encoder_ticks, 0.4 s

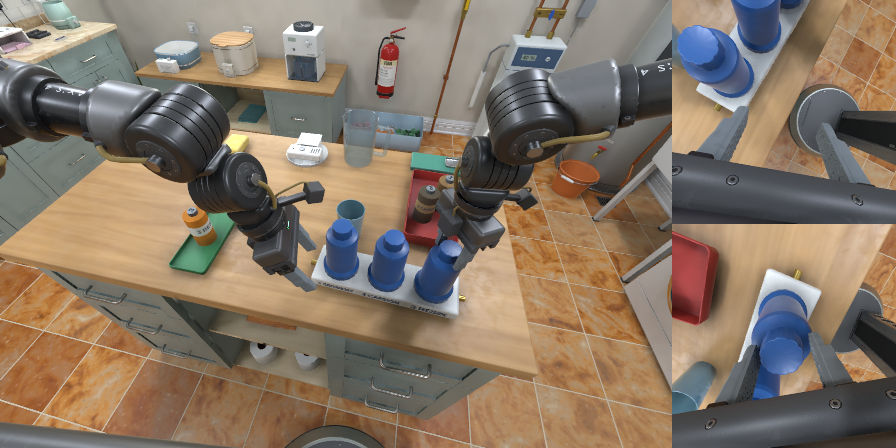R joints 115 23 -122 116 -61 12 -115, 476 -185 178, 0 0 -100, -92 -40 0, 52. L joints 103 31 -100 132 -56 -2 108, 408 79 201, 5 -42 -91, -99 -13 0, 74. Torso joints 843. Base. Head 5 49. Camera 128 6 636, 65 6 -75, 9 -100 0
3359,2313,658,3363,1353,2183,740,52,3217,2402,905,3549,1409,2025,3282,74,843,0,0,2048,2104,2604

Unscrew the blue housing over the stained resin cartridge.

3339,2328,691,3362,1324,2175,1403,52,3218,2402,905,3549,1409,2025,3283,74,843,0,0,2048,2104,2604
